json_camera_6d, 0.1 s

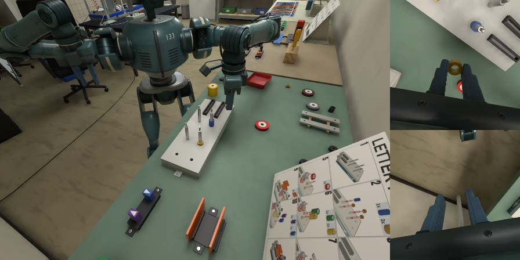R -380 -177 635, 6 71 70, 97 -20 12, 33. L 118 -91 606, 5 71 70, 7 -70 71, 22. Base. Camera 542, -5 -71 -70
{"right": {"position": [-0.380, -0.177, 0.635], "rotation": [-0.228, -0.678, 0.699, 0.972, -0.200, 0.123], "gripper": 0.033}, "left": {"position": [0.118, -0.091, 0.606], "rotation": [-0.996, -0.013, 0.089, 0.072, -0.702, 0.708], "gripper": 0.022}, "base": [0.000, 0.000, 0.000]}

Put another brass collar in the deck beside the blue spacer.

{"right": {"position": [-0.380, -0.177, 0.635], "rotation": [-0.228, -0.678, 0.699, 0.972, -0.200, 0.124], "gripper": 0.033}, "left": {"position": [0.070, -0.106, 0.632], "rotation": [-0.962, -0.152, 0.225, 0.266, -0.690, 0.673], "gripper": 0.000}, "base": [0.000, 0.000, 0.000]}
